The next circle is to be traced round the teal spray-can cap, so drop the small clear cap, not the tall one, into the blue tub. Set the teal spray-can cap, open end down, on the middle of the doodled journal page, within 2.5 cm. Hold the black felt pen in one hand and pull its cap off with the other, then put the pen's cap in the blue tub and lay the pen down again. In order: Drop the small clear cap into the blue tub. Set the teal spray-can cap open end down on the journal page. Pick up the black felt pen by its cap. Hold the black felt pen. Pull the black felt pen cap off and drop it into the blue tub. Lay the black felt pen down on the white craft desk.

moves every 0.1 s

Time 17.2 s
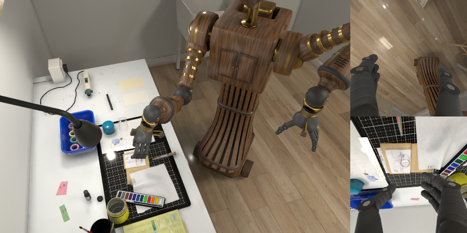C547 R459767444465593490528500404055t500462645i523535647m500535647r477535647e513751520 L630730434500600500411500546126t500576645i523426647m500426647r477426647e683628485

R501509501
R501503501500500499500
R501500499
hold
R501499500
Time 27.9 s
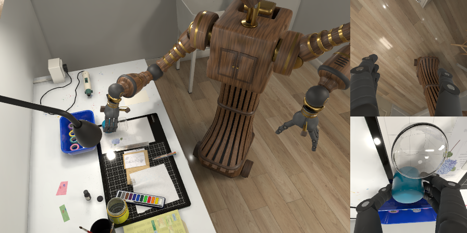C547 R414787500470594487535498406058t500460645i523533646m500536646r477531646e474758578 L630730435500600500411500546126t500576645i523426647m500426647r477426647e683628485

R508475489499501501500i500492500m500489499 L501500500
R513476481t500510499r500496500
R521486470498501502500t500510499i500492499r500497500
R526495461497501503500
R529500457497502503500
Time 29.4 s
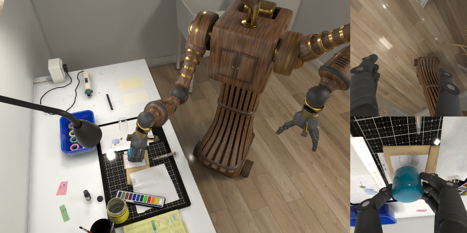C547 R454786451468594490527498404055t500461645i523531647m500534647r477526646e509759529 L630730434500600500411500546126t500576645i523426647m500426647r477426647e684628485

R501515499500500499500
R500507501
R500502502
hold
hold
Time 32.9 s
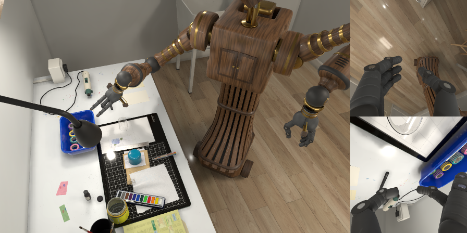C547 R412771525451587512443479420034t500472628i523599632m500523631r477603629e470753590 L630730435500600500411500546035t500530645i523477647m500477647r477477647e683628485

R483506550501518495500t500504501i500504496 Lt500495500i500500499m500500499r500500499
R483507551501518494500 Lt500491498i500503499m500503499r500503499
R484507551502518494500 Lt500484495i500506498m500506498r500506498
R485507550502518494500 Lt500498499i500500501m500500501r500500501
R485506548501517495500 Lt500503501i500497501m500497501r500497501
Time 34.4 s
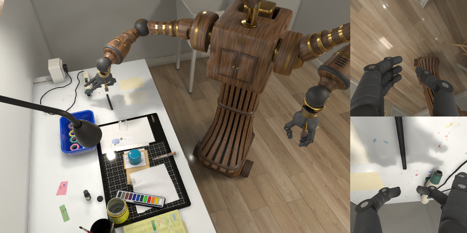C547 R398777570480591535408494461030t500475629i523599632m500523631r477603629e456710620 L630730435500600500411500546029t500524645i523478646m500478646r477478646e683628485

hold
R500500499
L500499499500500501500
L500499497
L501498496499501502500
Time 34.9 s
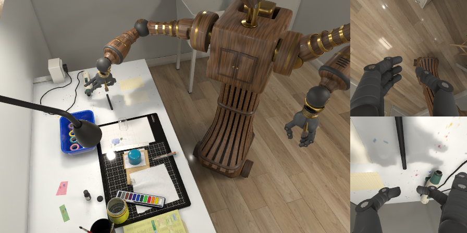C547 R398777570480591535408494461030t500475629i523599632m500523631r477603629e456711620 L630730434499600500411499546029t500524645i523478646m500478646r477478646e684628485

L501498495499501503500
L500497494499501504500
L500497492499501505500
L500497491498501505500
L501497490498501506500
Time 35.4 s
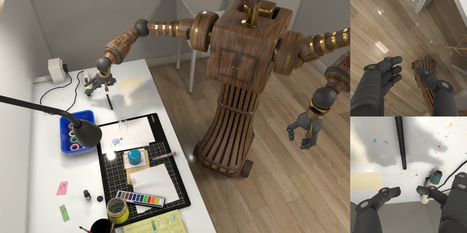C547 R398777569480591535408495461030t500475629i523599632m500523631r477603629e456711620 L630729430490600498412493548029t500524645i523478646m500478646r477478646e690633485

L501496489498501507500
L501495488498501507500
L502496487498502507500
L502496487497502508500
L502496486497501508500
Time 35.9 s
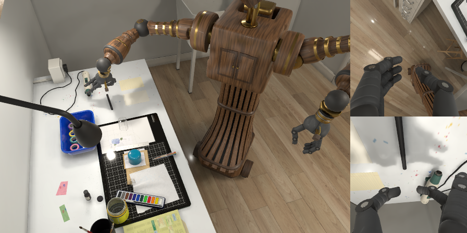C547 R398777569480591535408495461030t500475629i523599632m500523631r477603629e456711620 L630726423476597494416482551029t500524645i523478646m500478646r477478646e700643485

L503496485497501509500
L503497484496502509500
L503498484496502510500
L504499483496502510500
L504499483496502510500
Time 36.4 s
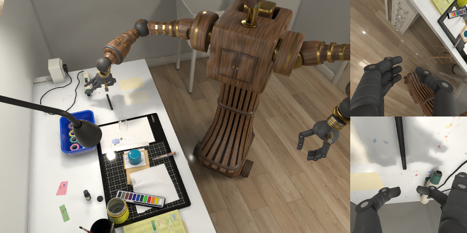C547 R398777569480591535408495461030t500475629i523599632m500523631r477603629e456711620 L632725413459590488422471555029t500524645i523478646m500478646r477478646e711658484

L504500483496501510500
L504501484496501511500
L504502484496501511500
L504505483496501511500
L503507482495501511500
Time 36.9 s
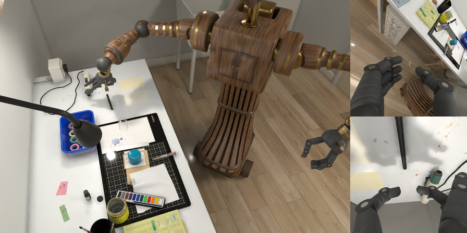C547 R398777569480591535408495461030t500475629i523599632m500523631r477603629e456712620 L633727404441579483430460560029t500524645i523478646m500478646r477478646e717679483

L501509483495501511500e502562495
L500510484496501510500e501535498
L499510486496501510500e499512499
L497511486496501511500e496530498
R500502502 L494514486496501511500
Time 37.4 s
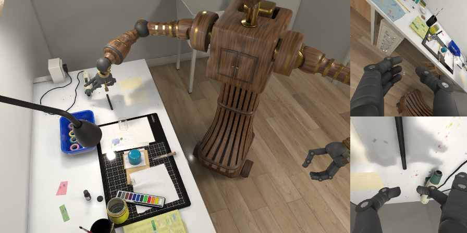C547 R398778570480591535408495461030t500475629i523599632m500523631r477603629e456712620 L632732396425563479441452565029t500524645i523478646m500478646r477478646e718701482

L492516486496501510500
L490516487497501510500
L487516489497501510500
L485517490497501510500
L483517491497501509500
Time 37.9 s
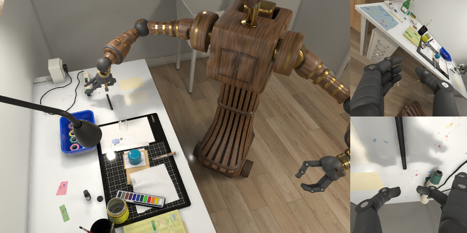C547 R398778570480591535408495461030t500475629i523599632m500523631r477603629e456710620 L625741389414547478452445569029t500524645i523478646m500478646r477478646e709726480

L481518491497501509500
L479517492498501509500
L477516494498501508500
L474515496498502508500
L473515497498502508500
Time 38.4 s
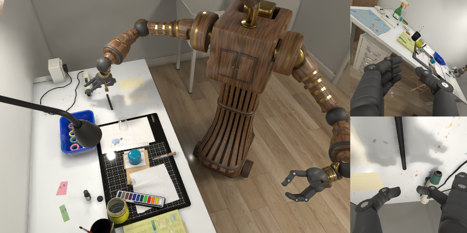C547 R398778569480591535408495461030t500475629i523599632m500523631r477603629e456710620 L612750385407532479464441572029t500524645i523478646m500478646r477478646e695744478

L473514499498502507500
L472512500498502507500
L469511499499502507500
L468511500499502506500
L470509501499502506500
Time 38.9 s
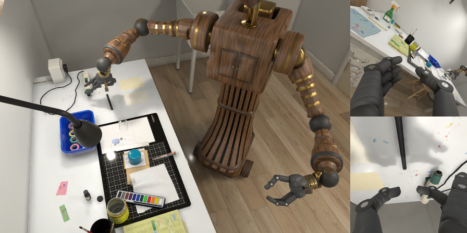C547 R398778570480591535408495461030t500475629i523599632m500523631r477603629e456710620 L596756385403519482474439575029t500524645i523478646m500478646r477478646e679756477

L472507503499502505500
L473506503499502505500
L474505504499502505500
R500500499 L477505504499502504500
L479503504499501503500
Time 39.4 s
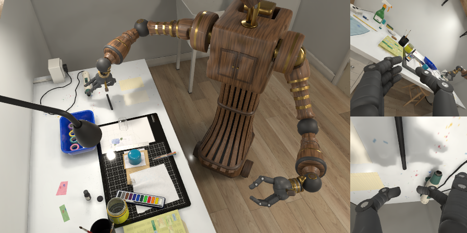C547 R398778569480591535408495461030t500475629i523599632m500523631r477603629e456711620 L582759387401510486483439577029t500524645i523478646m500478646r477478646e666762477

L480501504499501503500
L482501504499502503500
L484502503500502503500
L487501503500501502500
L490500502
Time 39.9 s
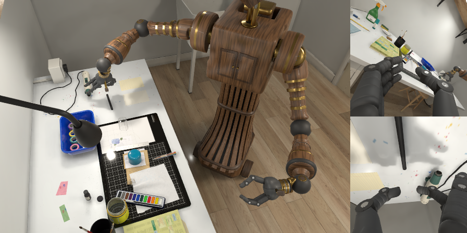C547 R398778569480591535408495461030t500475629i523599632m500523631r477603629e456711620 L573760389401505488488439578029t500524645i523478646m500478646r477478646e658764477

L494500502500500501500
L497500501
L499500501
hold
R500499499 L501499500
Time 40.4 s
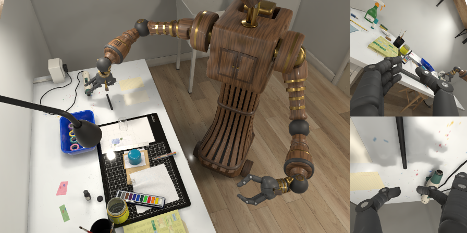C547 R398777570480591535408494461030t500475629i523599632m500523631r477603629e456711621 L571760389401504488488439578029t500524645i523478646m500478646r477478646e656765477

hold
R500501499
R501513500500499500500
R503526502500498500500
R503534502 L500500500
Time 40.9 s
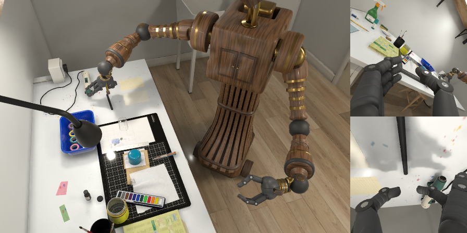C547 R399785570479591535409495459030t500475629i523599632m500523631r477603629e457717620 L572760389401504488488439578029t500524645i523478646m500478646r477478646e656765477

R502535503500499500500 L499500500
R502530502
R501521501
R500512500500499500500
R500504500
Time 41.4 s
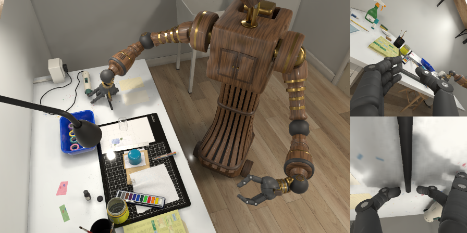C547 R399797570479591535409495458030t500475629i523599632m500523631r477603629e462730618 L571760389401504488488439578029t500524645i523478646m500478646r477478646e656765477

hold
Ri500503498
Ri500504496
hold
Ri500502498
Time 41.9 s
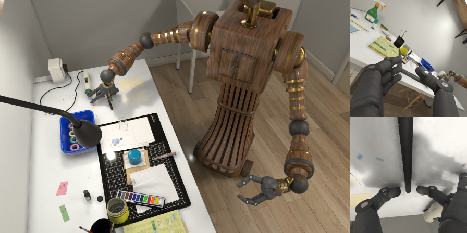C547 R399797570479591535409495458030t500475629i523602629m500523631r477603629e462730618 L571760389401504488488439578029t500524645i523478646m500478646r477478646e656765477

R500499499
hold
hold
hold
R501500500 L501499501
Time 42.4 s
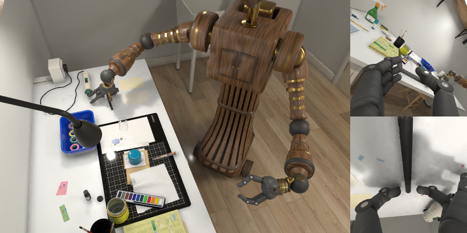C547 R400797570479591535409495458030t500475629i523603629m500523631r477603629e462731618 L572760389401504488488439578029t500524645i523478646m500478646r477478646e656765477

R500501500 L499500500
R499503501
R500504501
R501505500
R500499500
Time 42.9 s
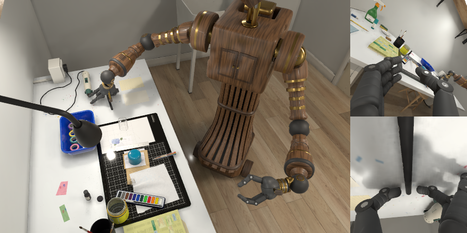C547 R399798570479591535409495458029t500476628i523603629m500523631r477603629e462732618 L572760389401504488488439578029t500524645i523478646m500478646r477478646e656765477

hold
hold
hold
hold
hold
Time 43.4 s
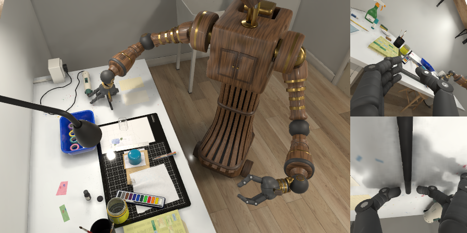C547 R399798570479591535409495458030t500476629i523603629m500523631r477603629e462731618 L572760389401504488488439578029t500524645i523478646m500478646r477478646e656765477

R500501499
R500502499
R501503500
R500504500
R500505501
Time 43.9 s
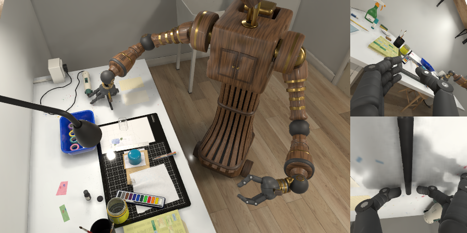C547 R400798570479591535409495458029t500477628i523603628m500523631r477603629e462732618 L572760389401504488488439578029t500524645i523478646m500478646r477478646e656765477

R500500501i500499501
Rt500498502
Rt500498502
R500500499
hold
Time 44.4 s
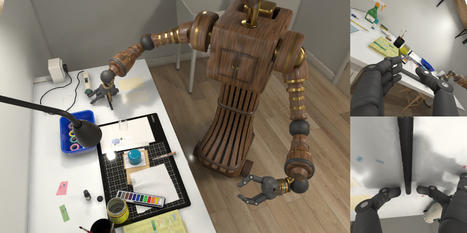C547 R399798570479591535409495458030t500476629i523603629m500523631r477603629e462732618 L572760389401504488488439578029t500524645i523478646m500478646r477478646e656765477

R500501500
Rt500504500m500495500
Rt500505500
R500501502m500495500
Rm500495500
Rt500503500m500495500
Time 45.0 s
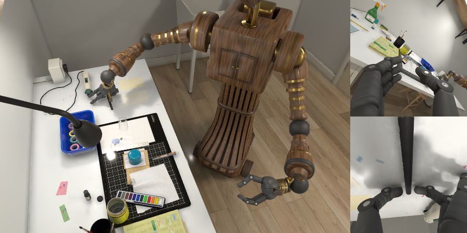C547 R400798570479591535409495458020t500480629i523603629m500518631r477603629e462732618 L572760389401504488488439578029t500524645i523478646m500478646r477478646e656765477

R499501500m500495500
Rt500503500m500495500
Rt500503500m500495500
Rt500504500m500495500
Rt500504500m500495500 L500499501
